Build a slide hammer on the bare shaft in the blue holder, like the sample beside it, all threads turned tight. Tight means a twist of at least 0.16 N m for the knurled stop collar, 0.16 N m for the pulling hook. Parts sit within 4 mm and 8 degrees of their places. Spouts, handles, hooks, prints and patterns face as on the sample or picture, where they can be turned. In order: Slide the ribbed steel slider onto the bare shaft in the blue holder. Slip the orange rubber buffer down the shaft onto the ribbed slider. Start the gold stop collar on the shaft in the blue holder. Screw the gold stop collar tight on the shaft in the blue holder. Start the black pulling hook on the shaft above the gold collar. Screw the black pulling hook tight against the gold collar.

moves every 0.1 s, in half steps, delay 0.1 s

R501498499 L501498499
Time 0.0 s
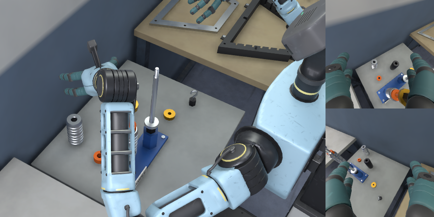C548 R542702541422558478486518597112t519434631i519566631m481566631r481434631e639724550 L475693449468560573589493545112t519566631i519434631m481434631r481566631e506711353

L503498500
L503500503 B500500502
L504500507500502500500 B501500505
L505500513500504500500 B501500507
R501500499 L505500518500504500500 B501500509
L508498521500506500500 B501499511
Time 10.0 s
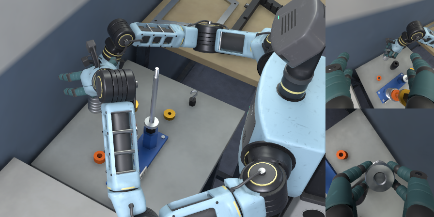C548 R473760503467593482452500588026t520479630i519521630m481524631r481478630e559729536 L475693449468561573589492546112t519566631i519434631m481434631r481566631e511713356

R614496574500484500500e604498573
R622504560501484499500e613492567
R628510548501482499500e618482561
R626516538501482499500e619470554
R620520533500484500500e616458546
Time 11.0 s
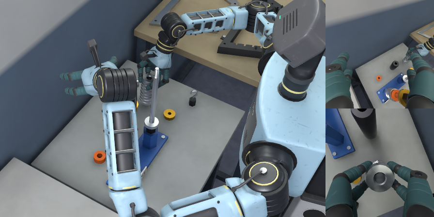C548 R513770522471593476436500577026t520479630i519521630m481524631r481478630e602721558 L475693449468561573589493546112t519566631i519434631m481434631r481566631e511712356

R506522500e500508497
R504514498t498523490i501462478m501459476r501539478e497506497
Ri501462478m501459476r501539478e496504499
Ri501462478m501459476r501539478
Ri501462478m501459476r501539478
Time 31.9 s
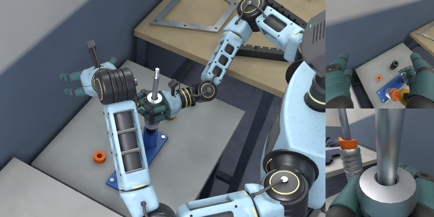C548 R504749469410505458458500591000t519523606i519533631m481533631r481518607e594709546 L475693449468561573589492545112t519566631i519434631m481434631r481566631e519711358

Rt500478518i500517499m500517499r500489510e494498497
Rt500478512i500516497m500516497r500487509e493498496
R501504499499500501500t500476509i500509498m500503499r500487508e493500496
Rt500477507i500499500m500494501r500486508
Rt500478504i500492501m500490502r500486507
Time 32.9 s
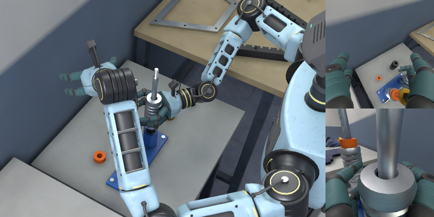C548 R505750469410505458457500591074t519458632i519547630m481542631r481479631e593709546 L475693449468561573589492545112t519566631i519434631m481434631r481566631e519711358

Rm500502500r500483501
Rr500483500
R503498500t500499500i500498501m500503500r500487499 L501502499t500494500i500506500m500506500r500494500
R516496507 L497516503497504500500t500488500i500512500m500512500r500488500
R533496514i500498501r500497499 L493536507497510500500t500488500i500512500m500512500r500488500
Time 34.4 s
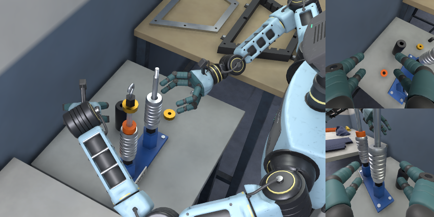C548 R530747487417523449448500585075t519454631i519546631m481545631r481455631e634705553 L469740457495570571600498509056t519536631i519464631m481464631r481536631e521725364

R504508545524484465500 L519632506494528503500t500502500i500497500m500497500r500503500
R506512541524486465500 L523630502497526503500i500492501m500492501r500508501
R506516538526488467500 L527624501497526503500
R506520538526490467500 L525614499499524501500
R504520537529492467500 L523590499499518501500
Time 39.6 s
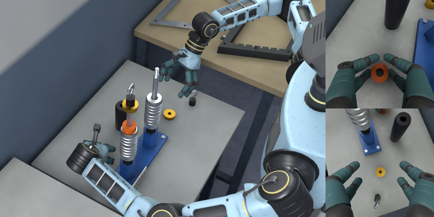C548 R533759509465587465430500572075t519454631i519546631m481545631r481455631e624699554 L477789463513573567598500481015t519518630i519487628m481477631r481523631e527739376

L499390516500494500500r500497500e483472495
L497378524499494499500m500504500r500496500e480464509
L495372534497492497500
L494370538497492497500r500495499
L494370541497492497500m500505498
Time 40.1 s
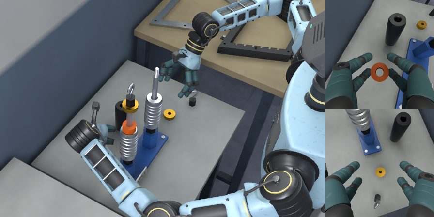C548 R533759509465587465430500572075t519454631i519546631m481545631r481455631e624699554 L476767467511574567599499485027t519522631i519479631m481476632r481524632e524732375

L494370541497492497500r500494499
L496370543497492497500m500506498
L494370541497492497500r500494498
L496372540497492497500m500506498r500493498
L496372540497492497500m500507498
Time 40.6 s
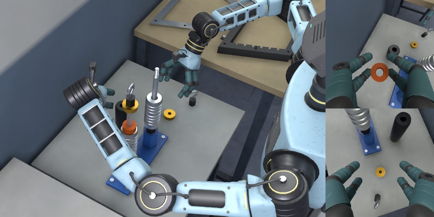C548 R533759509465587465430500572075t519454631i519546631m481545631r481455631e624699554 L475739476509576565600496491027t519522631i519479631m481476632r481524632e519718385

L505372535497488497500r500493498
L518372528499484499500
L541380509501476501500m500508498r500492498
Re499500501 L569394488503468506500e490494461
L592416466504462507500
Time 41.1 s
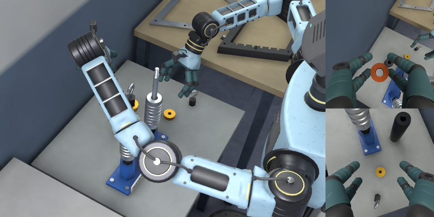C548 R533759510465587465430501572075t519454631i519546631m481545631r481455631e624699554 L477712484503577564600495501027t519522631i519479631m481476631r481523632e519701393

L609436451507460507500m500509497r500492497
L617456451506460505500r500491497
L621468465506464505500
L618482488503470503500m500509498
L611494510501478501500m500510498r500490497
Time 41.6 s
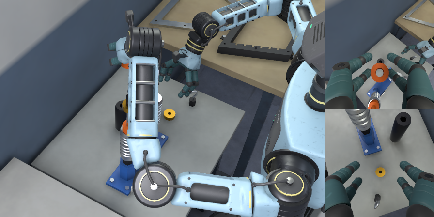C548 R533759509465587465430500572075t519454631i519546631m481545631r481455631e624699554 L498698476480574565595500530027t519522631i519479631m481477631r481523631e516704380

L588508520500486500500
L559520516499492499500
L530524509m500511497
R500498497 Lr500490497
Lr500489497
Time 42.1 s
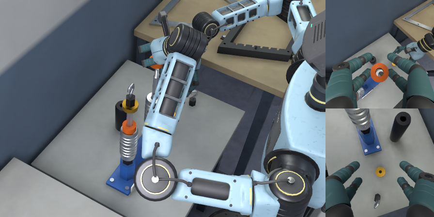C548 R533759509465587465430501572075t519454631i519546631m481545631r481455631e624699554 L514699478472573562591500541027t519522631i519479631m481477631r481523631e516703383

hold
L503500497m500512497
hold
hold
L501506496m500512497r500488497
L503512497
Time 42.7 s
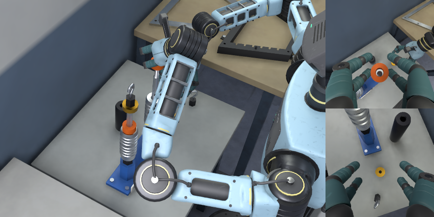C548 R533759509465587465430500572075t519454631i519546631m481545631r481455631e624699554 L515700479472573562591500541027t519522631i519479631m481477631r481523631e516703383

L503518497m500513496e501520501
L503522497e501524499
L503536497r500487497e501530490
L501550496
L501564496m500513496
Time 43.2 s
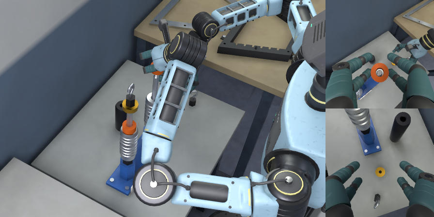C548 R533759509465587465430500572075t519454631i519546631m481545631r481455631e624699554 L515706479472573562591500541027t519522631i519479631m481478631r481523631e517707382

L500570497r500486496
L500574497m500514496
L501580499
L501582499r500485496
L501578499
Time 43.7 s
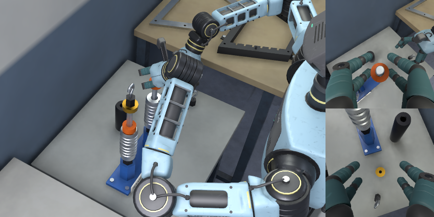C548 R533759509465587465430500572075t519454631i519546631m481545631r481455631e624699554 L515721478472573562591500541027t519522631i519479631m481477631r481523632e517715378

L501566499r500485495
L501552499m500515496r500484495
L501540499
L501532499
Lr500484495
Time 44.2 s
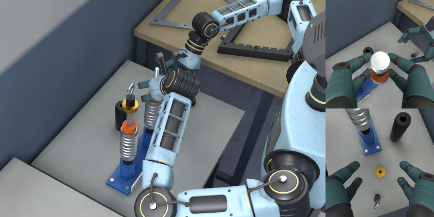C548 R533759509465587465430500572075t519454631i519546631m481545631r481455631e624699554 L515732478472573562591500541027t519522631i519479631m481477631r481523631e519721374

Lm500516495
Lm500517495r500484495
hold
L499514499m500518495
hold
Lm500519495
Rt500505500i500496500m500496500r500505500 Lt500505500i500494500m500514496r500490496
Rt500512500i500489500m500489500r500512500 L500506497t500513500i500486500m500504497r500499498
Rt500512500i500489500m500489500 L500498497t500512500m500502498r500502499
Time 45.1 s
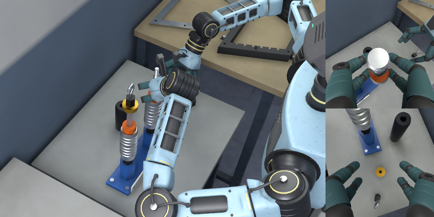C548 R533759509465587465430500572074t519455631i519545631m481545631r481455631e624699554 L515733478472573562591500541029t519523631i519477631m481476631r481522631e519721374

Rt500503500i500496500m500496500r500504500 L501496499m500499499r500503500
Rt500512498i500482497m500482497r500518497 Lm500498500r500504500
Rt500503499i500496499m500495499r500505499 Lm500496500r500506500
Rt500512498i500483496m500483496r500517496 Lm500495500r500508501
Rt500496501i500505501m500505501r500494501 Lm500493501r500507501
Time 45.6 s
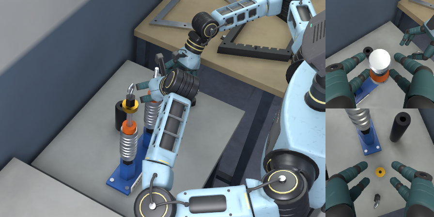C548 R533759509465587465430501572041t519471630i519528630m481528630r481473630e624699554 L515733478472574562591500541053t519535631i519465631m481474630r481528630e519721374

L501498496m500493501r500505501
L505502483
L514504464
Rm500502500 L526492440m500498500
L534472420503500500500
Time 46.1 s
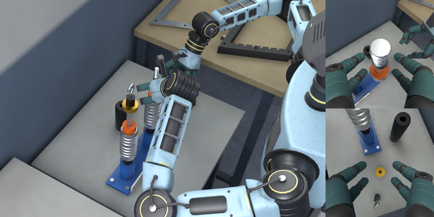C548 R533759510465587465430501572049t519467631i519533631m481532631r481468631e624699554 L516733476472573562591500541054t519535631i519465631m481466631r481534631e519721372

R503506497503504497500 L538446410506500497500
R500514497505508491500 L535428407507500496500
R500528497511512483500 L531412408508498494500e508474436
R500542497515516475500 L524402410508498494500
R500550497519520471500 L514402406510498495500
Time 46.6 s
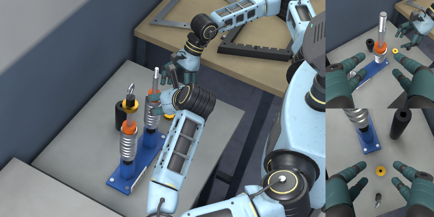C548 R533761509468589468433502574050t519467631i519533631m481533631r481467631e621699554 L523721458473571565591497541054t519535631i519465631m481465631r481535631e520718357

R498554496522522468500 L504408399510500498500
R498556496523522470500 L486424389507500501500
R498558496523522470500 L472442381506500505500
R500556497525522471500 L459464382503500511500
R500552497525522474500 L452480390502502513500
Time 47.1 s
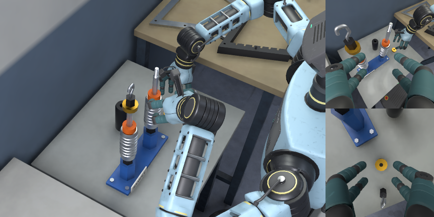C548 R533773509486598486446504584050t519467631i519533631m481533631r481467631e606698552 L522704436473567569591493542054t519535631i519465631m481465631r481535631e527713338

R500540497519518480500 L457490411500502511500
R500530500514512485500 L467494436499502510500
R501518501508506491500 L482496464
hold
hold
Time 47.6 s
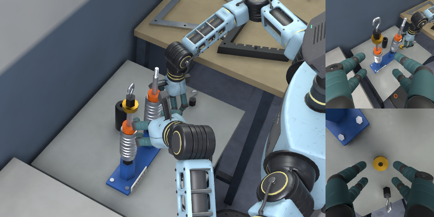C548 R533782509500600499457501590050t519467631i519533631m481533631r481467631e594700547 L513701419469564570591500540054t519535631i519465631m481465631r481535631e545708319

hold
hold
R501512499t500505500i500495500m500495500r500505500
R500526500
R500542500t500505500i500495500m500495500r500505500
R500548500500500503500i500495499m500495499r500505499
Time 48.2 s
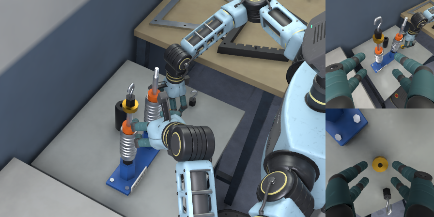C548 R533784509501600500457500590044t519471631i519530631m481530631r481470631e593700547 L513701418469564570591500541054t519535631i519465631m481465631r481535631e546708318

R500546500t500510498i500484496m500484496r500516496
R500538500t500504499i500493499m500493499r500506499
R501524501t500499501i500502501m500502501r500498501
Rt500496501m500507502
Rm500506501r500495501
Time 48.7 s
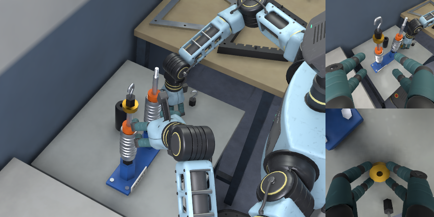C548 R533793509500600500457500590028t519477630i519521630m481521630r481479630e591704545 L513701418469564570591500541054t519535631i519465631m481465631r481535631e546708318

hold
Rt500499500m500501500
hold
R501498499500502500500t500504500i500495500m500495500r500504500
R501498499500506500500
R501498499500510500500t500505500i500495500m500495500r500504500
R501500501500512500500t500505500i500495500m500495500r500504500e494494497
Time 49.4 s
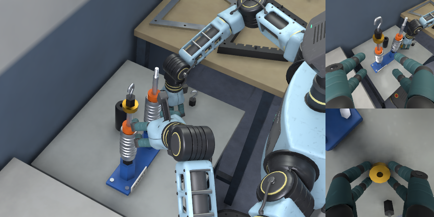C548 R533793509500600500458500591029t519477631i519523631m481523631r481477631e591705545 L513701418469564570591500541054t519535631i519465631m481465631r481535631e546708318

R501500501500512500500m500496500r500504500
R501498501500512500500t500505499i500492498m500493498r500507498
R503500500500510500500t500510496i500483493m500484494r500515494
R503500500500510500500t500510496i500482493m500483493r500516494
R501488499500510500500t500508497i500487495m500487495r500513496
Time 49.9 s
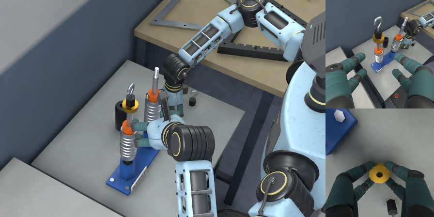C548 R533794509500600500466500594018t519483630i519517631m481517630r481482630e591704545 L513701418469564570591500541054t519535631i519465631m481465631r481535631e546708318

R501470499t500506498i500489496m500489496r500511496
R500440497500508500500m500490497
R498410493500510500500i500490496r500510497
R495384487500516500500i500489496m500490496r500511496
R491372480500520500500t499507497i500488495m500488495r500512495
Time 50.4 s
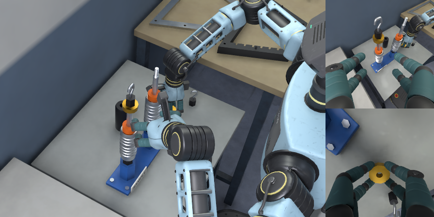C548 R532785509500600500473500596017t519483630i519516630m481517630r481482630e593701546 L513701418469564570591500541054t519535631i519465631m481465631r481535631e546708318

R489366473500524500500t499508497i500486495m500487495r500514495
R486364468500528500500i500486494m500486495e491446489
R486364468500530500500t500509497i500484494m500485494r500515494e487446485
R485362467500530500500r500516494e484442479 Le497504503
R485364467500530500500e479446475
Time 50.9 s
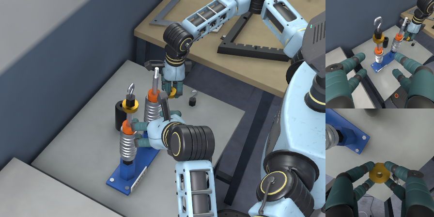C548 R530757504500600500490500600017t519483630i519516630m481516630r481483630e593690545 L513701418469564570591500541054t519535631i519465631m481465631r481535631e546708318

R486364465500530500500e479444472
R486364465499530499500e478444468
R486364465500530500500e479444464
R486366468500530500500e477444460
R486366468500530500500i500486494m500486494r500514494e477444454
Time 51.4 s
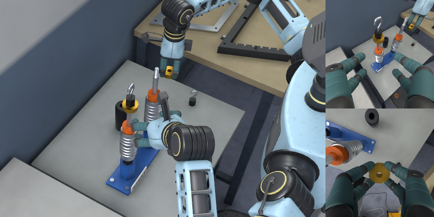C548 R526728496500600500513500599017t519483630i519516630m481516630r481483630e589678540 L513701418469564570591500541054t519535631i519465631m481465631r481535631e546708318

R483372460500530500500e473444447
R478386447500530500500e465446435
R469416433500528500500
R463452419500524500500
R465488426500518500500
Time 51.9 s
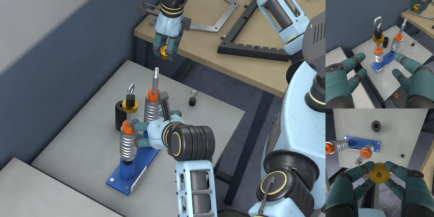C548 R521702487500600500534500594017t519483630i519516630m481516630r481483630e583666528 L513701418469564570591500541054t519535631i519465631m481465631r481535631e546708318

R476514447
R489524473499506501500
hold
hold
hold
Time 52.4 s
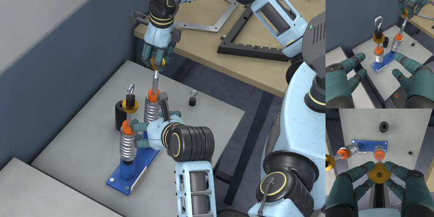C548 R516703476500600500543500590017t519483630i519516630m481516630r481483630e577665520 L513701418469564570591500541054t519535631i519465631m481465631r481535631e545708318

R503500500
hold
hold
hold
R504498504
hold
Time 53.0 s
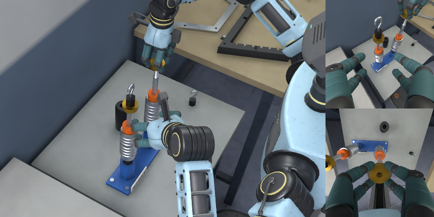C548 R516704476500600500543500590017t519483630i519516630m481516630r481483630e577666520 L513701418469564570591500541054t519535631i519465631m481465631r481535631e546708318

Ri501485494r501515494
hold
hold
R504504501
R504510501501496501500
R503514503500480500500
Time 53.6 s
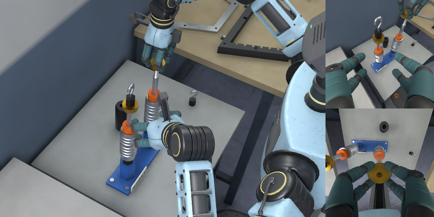C548 R516704476500600500543500590017t519483630i519516630m481516630r481483630e577666520 L513701418469564570591500541054t519535631i519465631m481465631r481535631e546708318

R501512501500458500500
R500508503500430500500
R500504503500406500500
R500502500500392500500e492514500
R501500499500386500500
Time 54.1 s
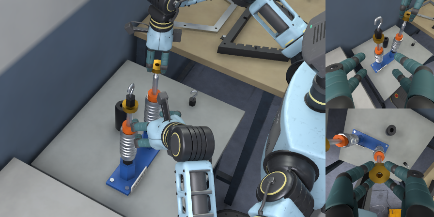C548 R516706476500600500499500600017t519483630i519516630m481516630r481483630e576668521 L513701418469564570591500541054t519535631i519465631m481465631r481535631e546708318

R504500496500384500500
R507498498500384500500
R507498501501384499500
R507500504501384499500
R504500504501384499500e496508502
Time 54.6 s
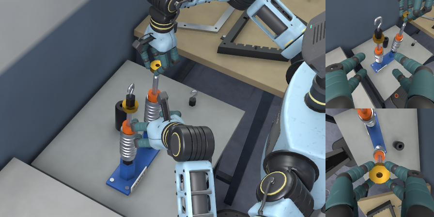C548 R516707476500600500424500564017t519483630i519516630m481516630r481483630e574672522 L513701418469564570591500541054t519535631i519465631m481465631r481535631e545708318

R503500503500386500500e501496501
R501500501500402500500
R503502500500424500500
R503502500500454500500
hold
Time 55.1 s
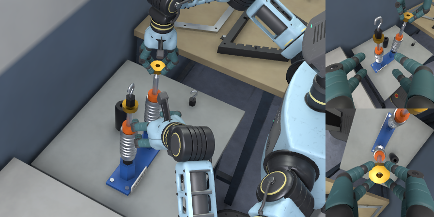C548 R516707476500600500400500497017t519483630i519516630m481516630r481483630e574673522 L513701418469564570591500541054t519535631i519465631m481465631r481535631e546708318

hold
hold
hold
R503508500500500500500
R503518500
R503526503
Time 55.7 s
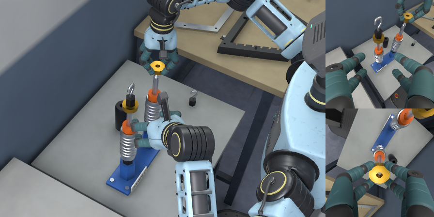C548 R516708476500600500400500492017t519483630i519516630m481516630r481483630e574673522 L513701418469564570591500541054t519535631i519465631m481465631r481535631e546708318

R503526503500506500500e502504504
R503516503500546500500
R504506501500590500500
R503502500499620501500t499508497i501485494m501486494r501515495
R501502501499634501500i501485493m501485494r501515494
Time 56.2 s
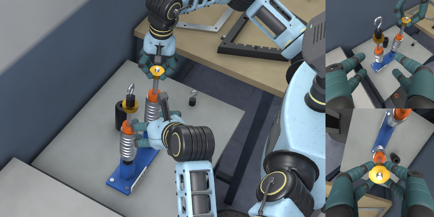C548 R516712476500600501401500514016t519483630i519516630m481516630r481483630e574673523 L513701418469564570591500541054t519535631i519465631m481465631r481535631e546708318

R503502503499638501500i501485493m501485494r501515494e508480497
R503502503499640501500t499509497i501485494m501485494r501515494
R504502501499640501500i501484494m501484494r501516494
R503502503499638501500t499510497i501483493m501484493r501517494
R503502503499638501500i501483493m501484493r501517494e510478493
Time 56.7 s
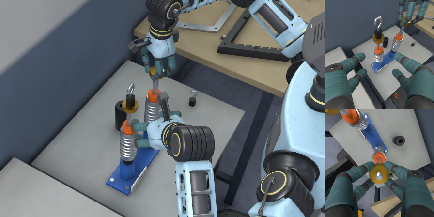C548 R516712476500600500459500591017t519483630i519516630m481516630r481483630e576670523 L513701418469564570591500541054t519535631i519465631m481465631r481535631e546708318

R503502503500638500500i501483493m501484493r501516494
R504502501500640500500i501484493m501484493r501516493
R504502501500640500500t500509497i501485494m501485494r501516494
R503502503500640503500i501485494m501485494r501515494e511474488
R504500501500638503500
